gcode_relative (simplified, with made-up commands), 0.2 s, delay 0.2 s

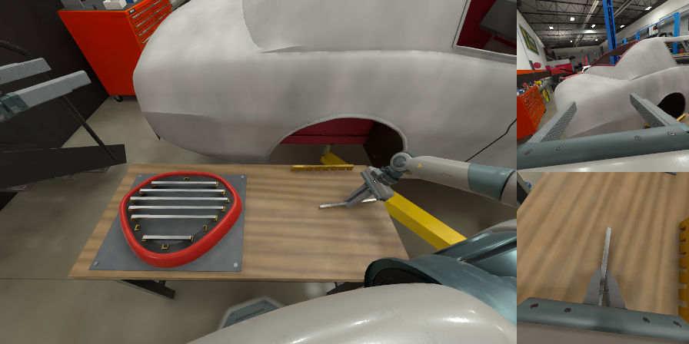R 411 -517 14, 7 44 -89, 99 -17 0, 11. L 674 254 545, 73 -68 -7, -68 -73 -1, 128. Base. Camera 127 -24 732, 60 -19 -77, -30 -95 0

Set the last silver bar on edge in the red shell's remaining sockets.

T1 G91 G1 X0.4 Y0.5 Z21.7 A0.0 B0.0 C0.0 S0.1
